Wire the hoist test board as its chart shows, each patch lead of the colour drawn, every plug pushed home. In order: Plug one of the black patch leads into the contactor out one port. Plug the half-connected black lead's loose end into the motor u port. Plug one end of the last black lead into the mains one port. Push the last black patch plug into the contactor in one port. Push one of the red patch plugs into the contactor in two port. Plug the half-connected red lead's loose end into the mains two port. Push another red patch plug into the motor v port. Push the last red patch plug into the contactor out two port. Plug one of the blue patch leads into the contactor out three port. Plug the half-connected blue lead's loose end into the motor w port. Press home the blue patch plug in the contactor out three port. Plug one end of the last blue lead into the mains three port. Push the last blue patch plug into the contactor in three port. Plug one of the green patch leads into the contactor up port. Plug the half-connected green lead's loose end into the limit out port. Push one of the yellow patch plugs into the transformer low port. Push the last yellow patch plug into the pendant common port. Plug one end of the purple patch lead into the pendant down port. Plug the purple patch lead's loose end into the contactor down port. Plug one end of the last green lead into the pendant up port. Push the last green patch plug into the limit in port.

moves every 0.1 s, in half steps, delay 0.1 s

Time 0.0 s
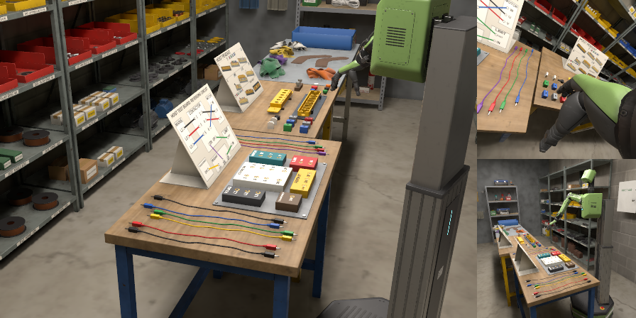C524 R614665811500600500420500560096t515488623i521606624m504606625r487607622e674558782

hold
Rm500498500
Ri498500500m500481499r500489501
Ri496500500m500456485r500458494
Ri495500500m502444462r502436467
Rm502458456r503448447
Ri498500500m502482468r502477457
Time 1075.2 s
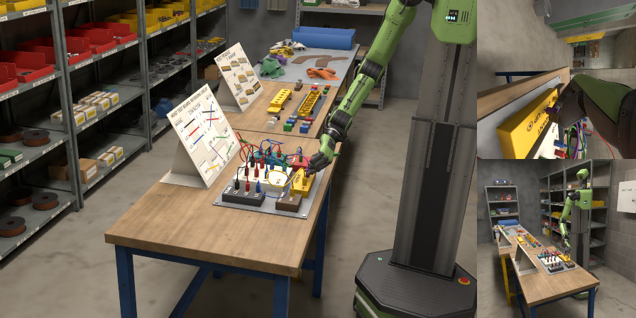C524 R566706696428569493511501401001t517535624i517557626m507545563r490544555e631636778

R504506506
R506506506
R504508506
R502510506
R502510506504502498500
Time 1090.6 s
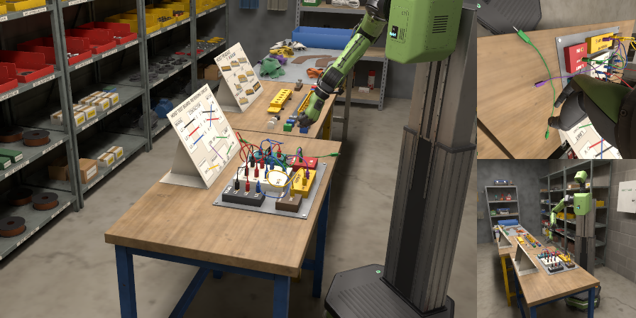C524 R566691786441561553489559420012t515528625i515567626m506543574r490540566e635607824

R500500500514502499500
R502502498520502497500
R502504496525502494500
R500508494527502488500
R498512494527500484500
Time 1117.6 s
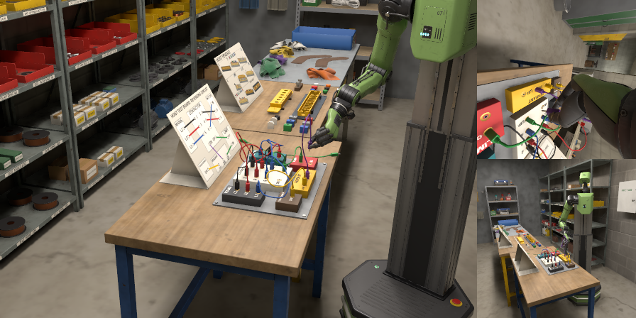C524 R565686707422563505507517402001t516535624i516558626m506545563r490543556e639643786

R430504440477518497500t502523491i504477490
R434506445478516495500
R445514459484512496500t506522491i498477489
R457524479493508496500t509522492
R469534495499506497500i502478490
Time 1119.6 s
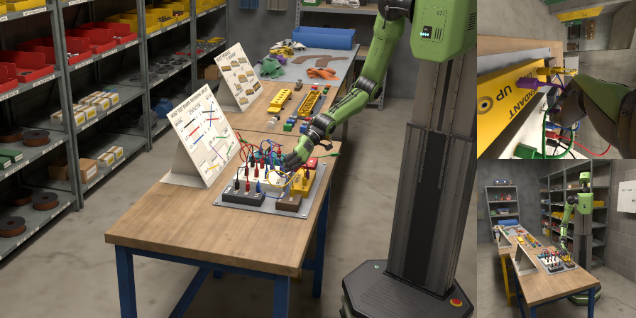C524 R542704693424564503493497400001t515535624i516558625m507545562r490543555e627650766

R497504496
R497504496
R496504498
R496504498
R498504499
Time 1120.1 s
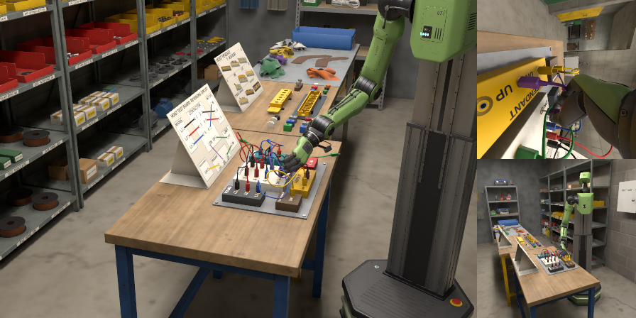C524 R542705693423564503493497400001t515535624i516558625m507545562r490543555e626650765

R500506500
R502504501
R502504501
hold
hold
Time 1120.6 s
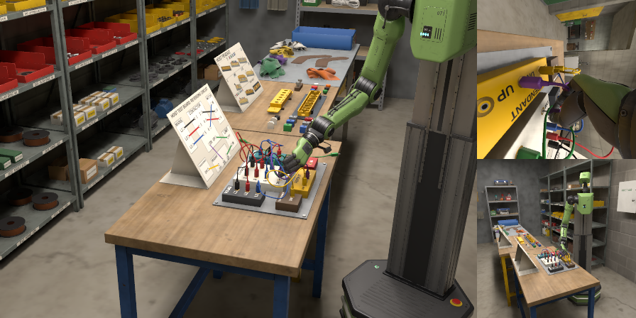C524 R542706693423564503493497400001t515536624i516558625m507545562r490543555e626650765

Rt501514496i502486496
Rt502516495i503483494
Rt502521493i503479492m500500501
R499506502t503528488i505471486
R498510504t504527488i506472487
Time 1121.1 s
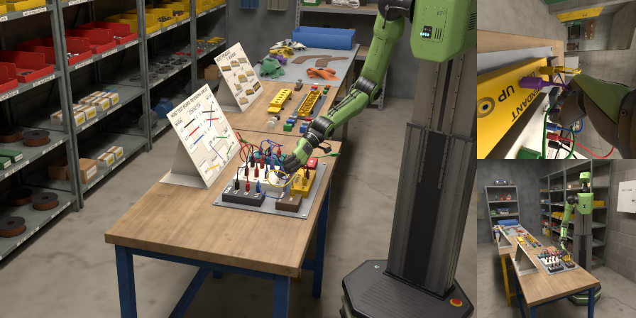C524 R542706693423564503493497400000t514536624i516558626m507545562r490543555e626650765

R500512504501502498500t504529487i506470485
R500514504t505531485i507467483
R500514504
R502514505501500498500t505531485
hold
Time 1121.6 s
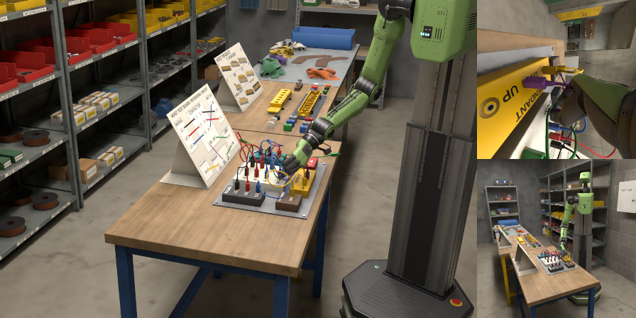C524 R542708693424564503493496400000t514537624i516559626m507545563r490543555e626650764

hold
hold
hold
R499508506
R496506507
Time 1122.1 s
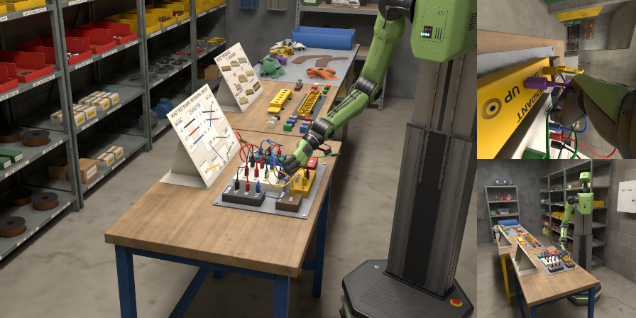C524 R542708693424564503493496400000t514538624i516559626m507545563r490543555e626650764

R496510507
R500516509
R504518509504502497500
R503520511
R502522510505502496500
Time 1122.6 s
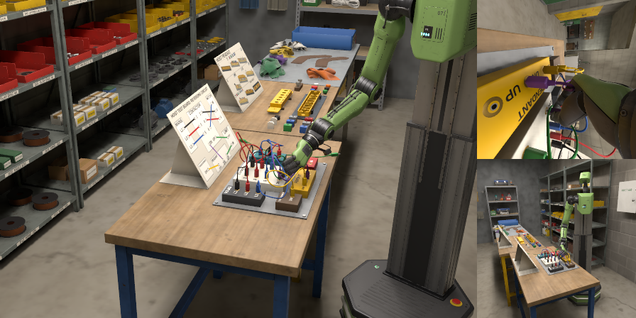C524 R542708693424565503492496400000t514538624i516559626m507545563r490543555e626650764

R499522511
hold
R502518510
hold
hold
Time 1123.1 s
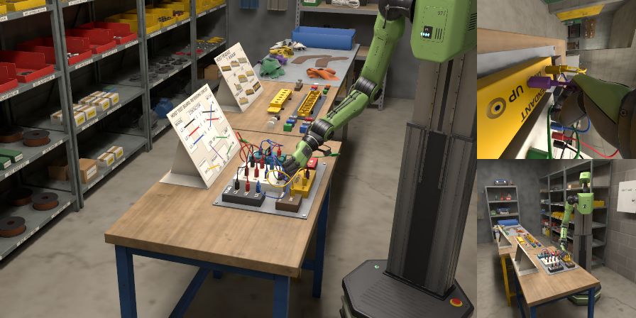C524 R542709693424565504492497400000t513538624i515559626m507545563r490543555e626650764

R501506507503500499500
R500500504
R498500504500500500500t504521491i505475489m500500502r500499502
R500500504500500500500t502504498i502493497m500499503r500498506
Rt501491500i500505499m500499509r500496507
Rt500489500i499507499r500498507
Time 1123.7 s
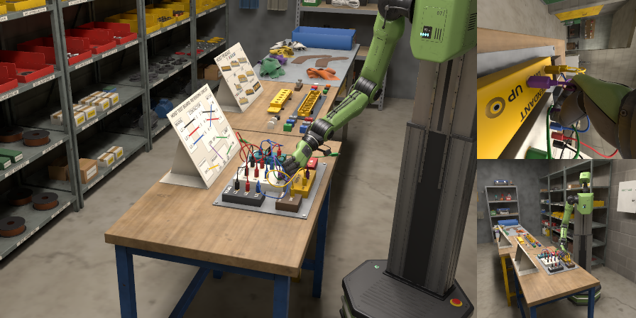C524 R542709693424565504492497400000t515537624i516561626m507544565r490541559e626650764

Rt500488501i499506499r500500505
Rt500494501i499505500m500499503
Rt500499500m500500502r500501502
Rt500501500
hold
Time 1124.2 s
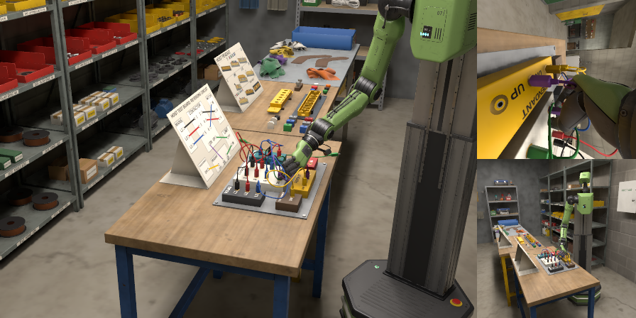C524 R542709694424565504492497400014t515527624i515568625m507544574r490540566e626650765

hold
R501498498i500500501
R501498498501500498500i500499500
hold
R501498498
R501498498501500498500
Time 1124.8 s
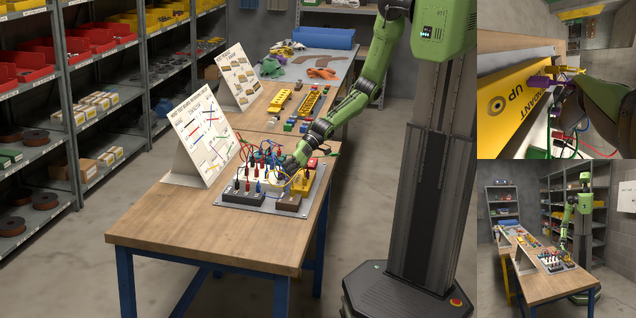C524 R542709694425565504492497400013t515527624i515567625m507544574r490540566e626650765

R503498499
R503498499499502497500i500499500
R503498499
R503498499501500498500
R504498497501500498500
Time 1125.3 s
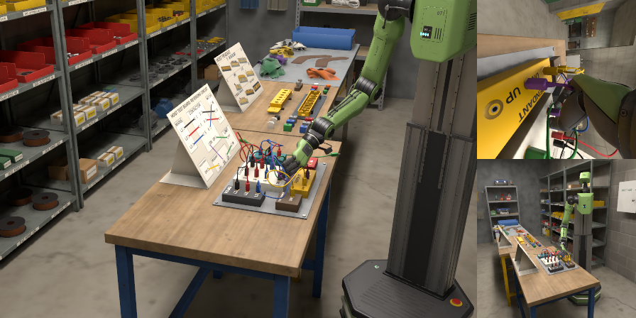C524 R543708694426567505491498400013t515527624i515566625m507544574r490540566e626650765

R504498497501502498500
R503498499501502498500
R503496499501502498500i500501501
R504496500501502498500
R504496500501502498500
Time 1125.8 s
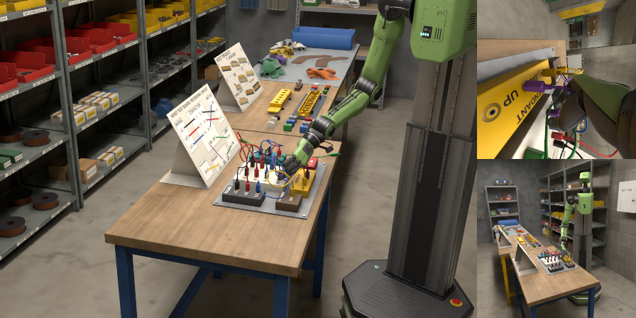C524 R543708693427568506490499401013t515527624i515567626m507544574r490540566e627650765

R504498497501502498500
R504498497501500498500
R503498499501500498500
R503498499i500500499
R503498499501502498500
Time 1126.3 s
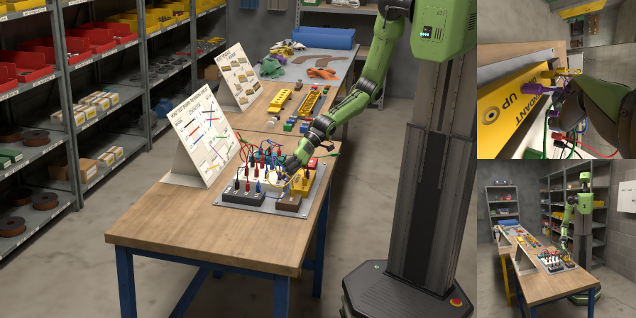C524 R544707693428569507489500401013t515527624i515566626m507544574r490540566e627650764

R503496499
R503496499
R503498499501500498500
hold
hold
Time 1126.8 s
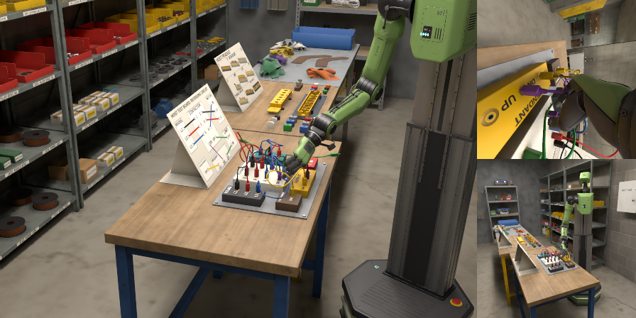C524 R545706693429570508489501401013t515527624i515566625m507544574r490540566e627650764

R502500501
R502498501
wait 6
R498500499
hold
R497500501
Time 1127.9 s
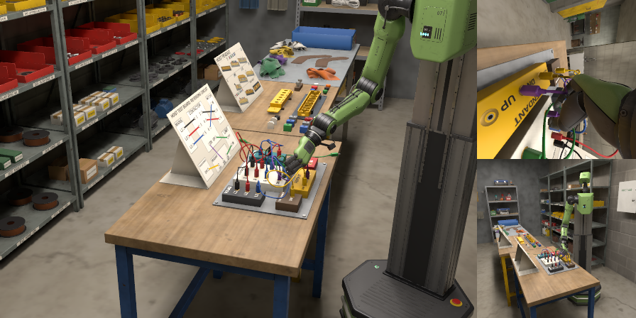C524 R545706693429570508489500401013t515527624i515566625m507544574r490540566e627650764

R497502501
hold
R496500498500502500500
hold
R496500500
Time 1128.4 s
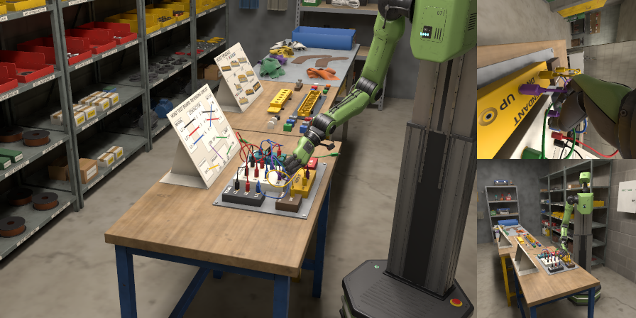C524 R544706693430571509488500401013t515527624i515566625m507544574r490540566e627650764

R496500500
R496500500
R496500498
R496500498
R496500500500502500500
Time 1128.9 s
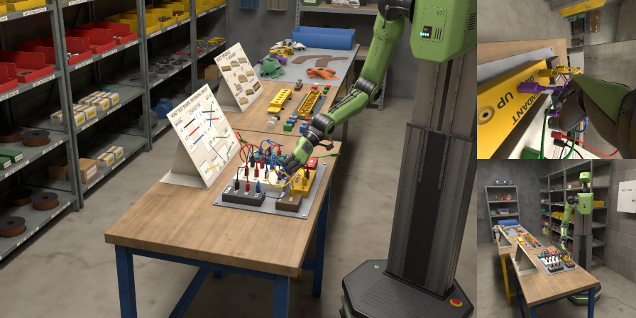C524 R543707693430570509488501401013t515527624i515566625m507544574r490540566e626650764

R496500500
R496500500
R496500498
R496500500
R496500500
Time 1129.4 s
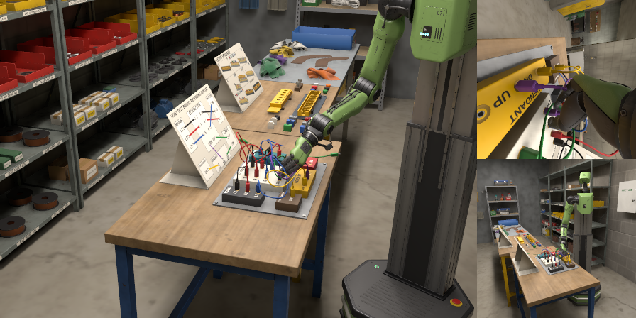C524 R542707693430571510487501401013t515527624i515566625m507544574r490540566e625650763

hold
R498500499
R498502499498502499500i499500501
R498500499
R498500499
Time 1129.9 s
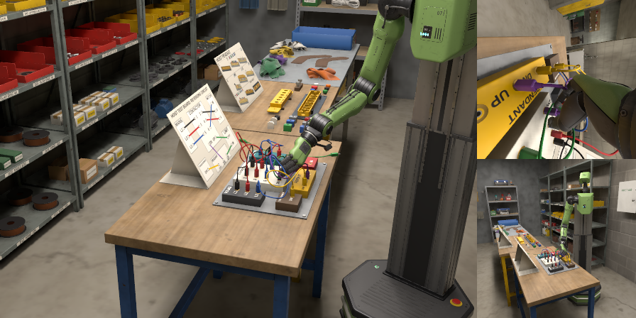C524 R541707693430571510486500401013t515527624i515566626m507544574r490540566e625650763

R498500499
R497500501
hold
R498500499t500504500i501494500
Rt500505500i501493500
Rt500505500i501493500
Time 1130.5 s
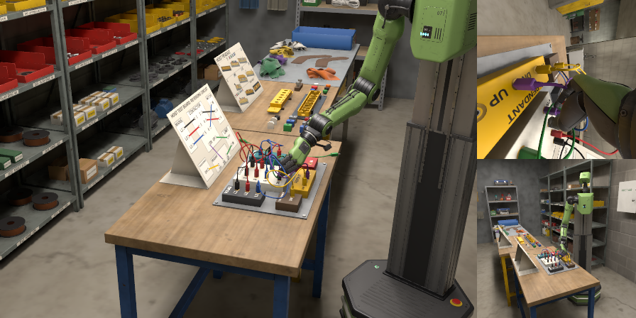C524 R541707693430571510486500401010t515529624i515563626m507544574r490540566e624650763

Rt500504500i501493500
Rt500504500i500498499
Rt500504500i500499499
Rt500503499i501492498
Rt501511496i503483495m500500498r500500498
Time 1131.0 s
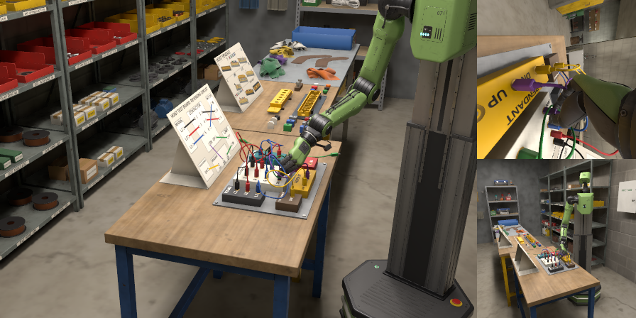C524 R541707693430571510486500401003t515534625i516559626m507544574r490540566e624650763

Rt502519493i504475491m500500497r500500497
Rt502522491i505473488m500500497
Rm500500497r500500497
R503500504m500500497r500500497
R505498503m500500497
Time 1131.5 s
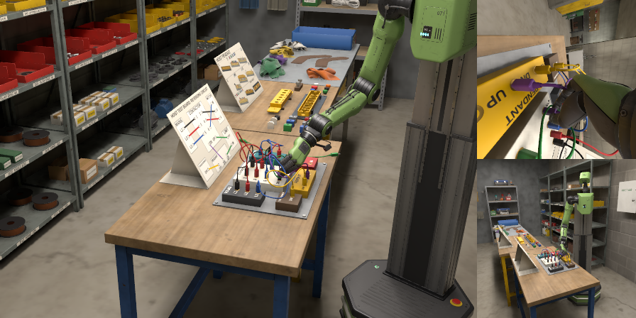C524 R541707693430571510486500401001t515534624i516556626m507544570r490541562e624650763

Rm500500497r500500497
hold
Rm500500497r500501497
R504498502
Rt502522492m500500497r500501498
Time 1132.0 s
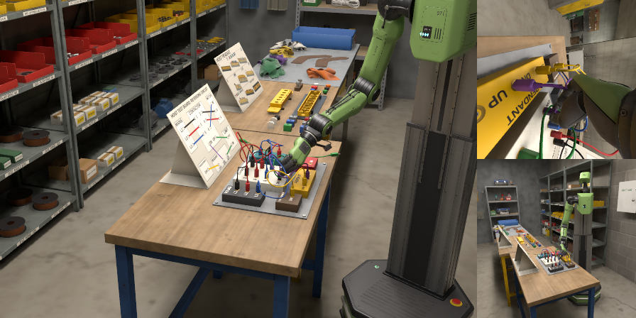C524 R541707693430571509486500401001t515534624i516556626m507544565r490541558e624650763

hold
Rt503526489i506470486m500501498r500501499
R504494502502498501500t504530486i507466482
R504492502504498502500t504531486i507465482
R504494505i507465481r500501499
R504498505
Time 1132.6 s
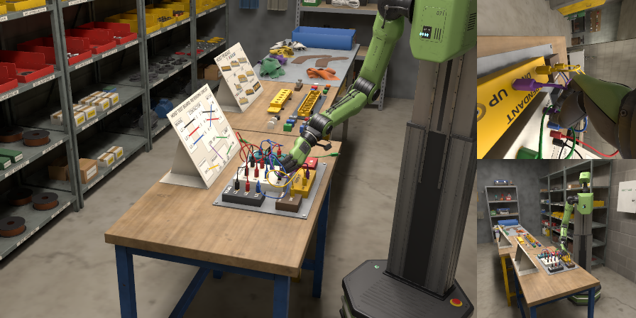C524 R541706693430570510487501401001t516535624i516556626m507545563r490543556e625650763

R506502506t503532485i507464481
R506506506503500499500
hold
hold
R503502504
R501500503500500500500t504531486i507466483
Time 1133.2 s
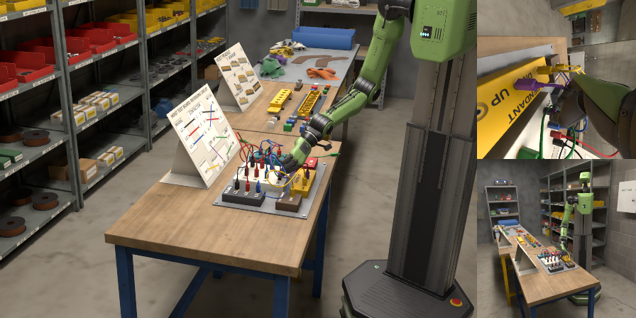C524 R541707693429570510488501401001t515536624i516557627m507545563r490543556e625650763

R501498503t502522491i505473488m500500502r500499502
Rt500506498i501495497m500499503r500497506
Rt499493500i499507498m499499509r500498506
Rt499491500i499510498m500499505r500497507
Rt499490501i499509499m500500503r500499506
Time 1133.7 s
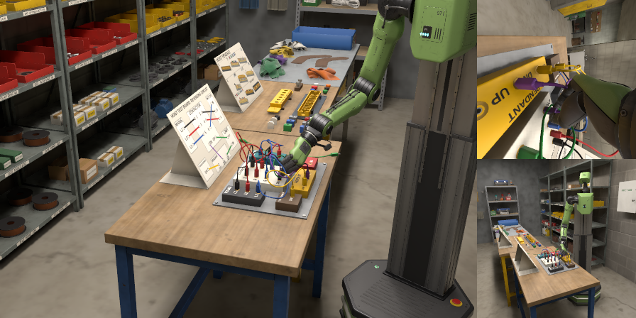C524 R541707693429570510488501401007t515531624i515562625m506544570r490540562e625650763

Rt500495501m500500502r500500504
Rt500499500i500501500
R501500498
R504492497t500501500m500500502
R510484498i500499501
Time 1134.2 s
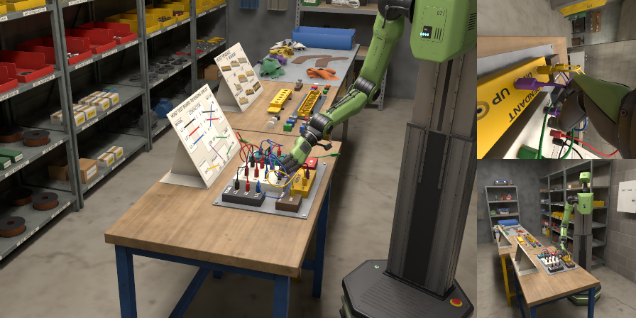C524 R542706693429570510488501401014t515527624i515567625m506544572r490540566e625650763

R514474499501500498500m500500502
R518468496
R522460493498498499500
R528454494
R530448495498498499500
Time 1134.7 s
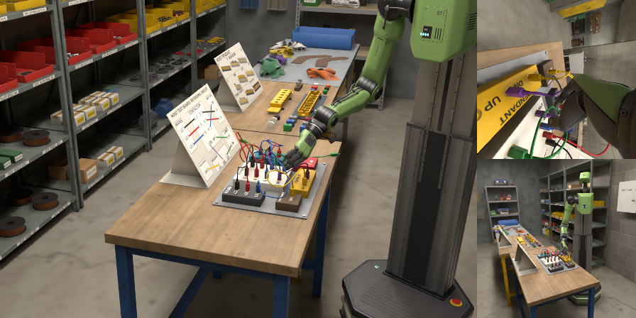C524 R547697692430571509489501401013t515527625i515566626m506544574r490540566e628650767

R530446495498498499500
R530446495497498501500
R531448496497498501500
R531446496497498501500
R530444495497498501500
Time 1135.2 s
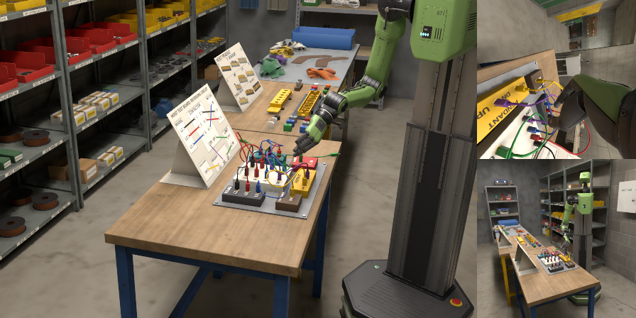C524 R555683691430571506491499400013t515527625i515566626m506544574r490540566e633650770

R530446495497498501500
R532446495496498500500
R532446495
R530446498496500500500
R523456508492502498500
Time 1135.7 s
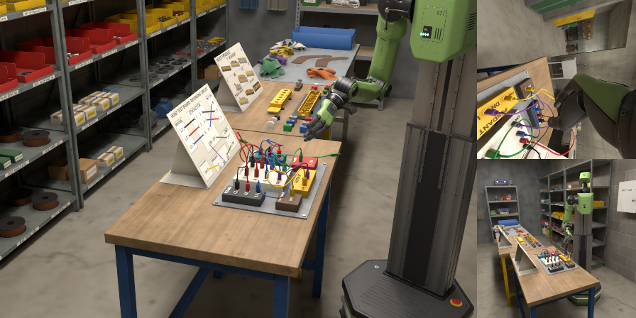C524 R563668690430571502492495400013t515527625i515566626m506544574r490540566e638650771

R514470521488504498500
R505486532480506496500
R502498539475508491500
R503502538473504488500
R504504534472500485500
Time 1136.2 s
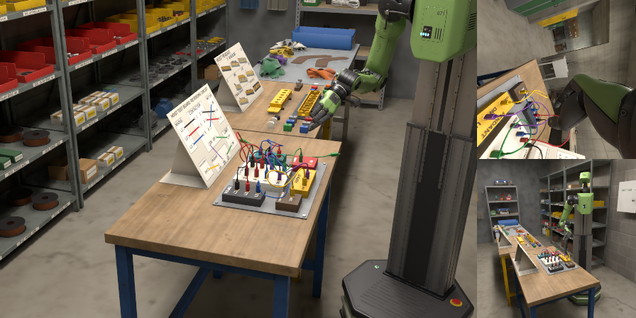C524 R566665697434575492486478403013t515527625i515566626m506544574r490540566e633642789

R509506530474498481500
R514506525476496481500
R516506517479494480500
R515506515483494482500
R512504511490494485500
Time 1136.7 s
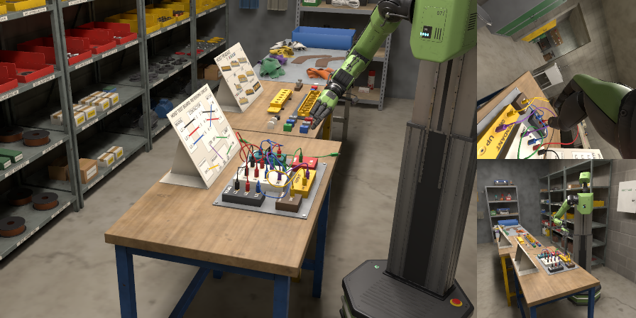C524 R569666703448581474485461409013t515527625i515566626m506544574r490540566e622627806

R510500507492496489500
R507500504
hold
hold
hold
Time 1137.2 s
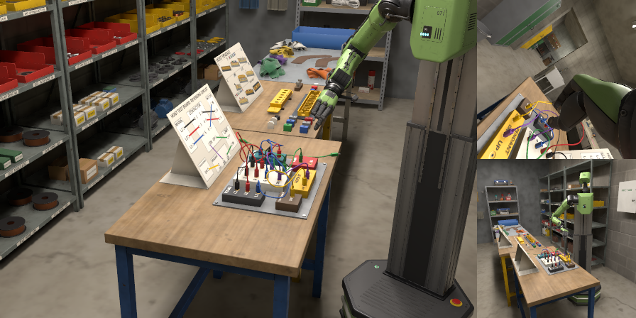C524 R571667704453583470484459410013t515527625i515566626m506544574r490540566e620623808

B498500502
B493500508
B485500517
B476499526
B467499535
